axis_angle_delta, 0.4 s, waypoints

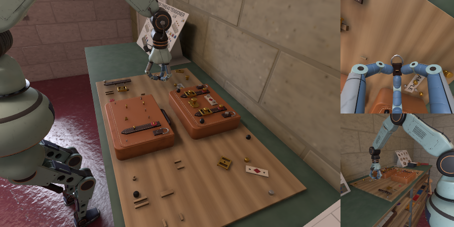R 493 -228 57, 0 1 -100, 91 -41 0, 16, tips 0 -18 132, 14 9 133, -12 7 132. Base. Camera 2 -853 503, 52 58 -63, 76 -65 3

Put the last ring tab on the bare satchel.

position: -5.4 -2.6 1.4; rotation: 0.01 0.00 -1.00 37.4; gripper: 0.1; thumb: 0.0 0.4 -0.3; index: -0.6 -0.6 -0.4; middle: 0.4 -0.2 -0.2
base: 0.0 0.0 0.0
